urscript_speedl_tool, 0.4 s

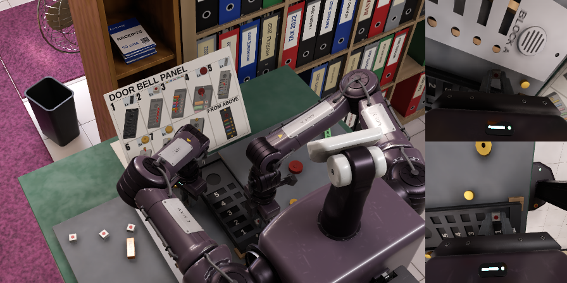R 132 1394 875, 0 100 0, 51 0 -86, 19. L -71 1407 952, 0 100 0, -74 0 68, 19. Base. Camera 1441, 0 77 64, 100 0 0

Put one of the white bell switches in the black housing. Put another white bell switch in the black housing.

speedl(in_tool([0.000, -0.002, -0.023, 0.00, 0.00, 0.00]), a=5) # right
rq_move(176) # right
speedl(in_tool([-0.001, 0.002, 0.002, 0.00, 0.00, 0.00]), a=5) # left
rq_move(255) # left
set_base([0.000, 0.000, 0.000])
